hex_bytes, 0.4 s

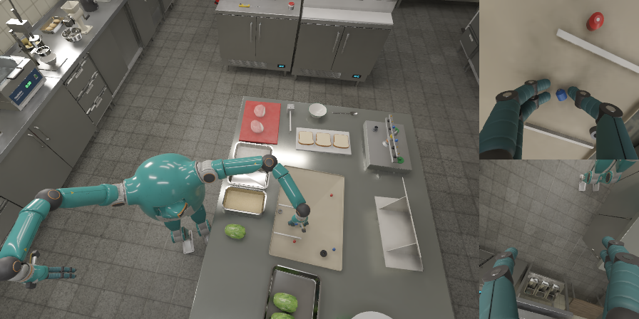R -761 1096 149, 0 100 0, 96 0 29, 126, tips 0 -75 146, 12 74 147, -12 74 147. L 299 1518 498, 4 100 1, -99 4 -11, 26, tips 0 22 146, 12 -21 146, -12 -21 147. Base. Camera 1540, -2 85 53, 100 3 0

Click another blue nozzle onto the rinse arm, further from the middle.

800800800800800800000800800800800800800800800800800800800800800800D5C8007D382180080080080082B80C800800800
